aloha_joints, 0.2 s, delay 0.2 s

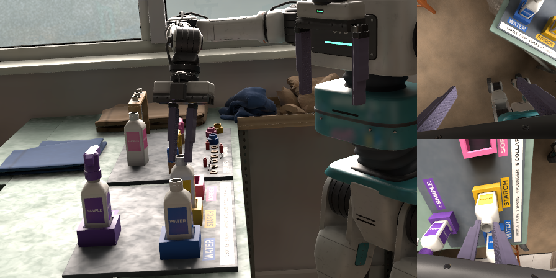R joints 87 50 -86 113 81 -75 27, 489 -154 163, 28 21 -94, -60 80 0, 25. L joints 134 46 -105 113 -55 95 -115, 361 187 333, 0 0 -100, 0 -100 0, 128. Torso joints 394. Base. Camera 1236 1092 610, -53 -80 -27, -82 57 -6
[2.343, 0.798, -1.831, 1.972, -0.968, 1.654, -2.012, 1.00, 1.526, 0.877, -1.493, 1.976, 1.405, -1.302, 0.467, 0.19, 0.394, 0.000, 0.000, 0.000]

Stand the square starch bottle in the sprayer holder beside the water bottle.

[2.343, 0.797, -1.831, 1.971, -0.968, 1.655, -2.012, 1.00, 1.528, 0.867, -1.494, 1.964, 1.413, -1.311, 0.463, 0.32, 0.394, 0.000, 0.000, 0.000]
